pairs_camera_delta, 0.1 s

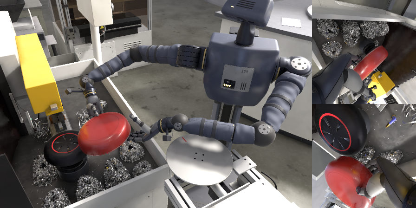R -286 77 1207, 50 53 -69, -8 82 57, 44, tips 15 15 124, 21 78 125, 4 70 123, -13 70 121, -28 73 109. L -114 101 1064, -93 -34 11, 24 -82 -53, 96, tips 15 12 123, 21 -110 123, 4 -106 125, -13 -107 121, -28 -104 102. Camera 1061, 1 -80 -60

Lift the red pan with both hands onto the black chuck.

R: position x=+0 y=-1 z=+0 rotation rx=+0.3 ry=-0.6 rz=+0.8 grip=-15 thumb thumb_x=-2 thumb_y=+24 thumb_z=-5 index index_x=+0 index_y=-17 index_z=-3 middle middle_x=+0 middle_y=+0 middle_z=+0 ring ring_x=+0 ring_y=-2 ring_z=+0 little little_x=+0 little_y=+0 little_z=+0 | L: position x=+1 y=-1 z=-1 rotation rx=-0.4 ry=-0.3 rz=-0.2 thumb thumb_x=+0 thumb_y=+0 thumb_z=+0 index index_x=+1 index_y=+10 index_z=+3 little little_x=+0 little_y=+0 little_z=+0
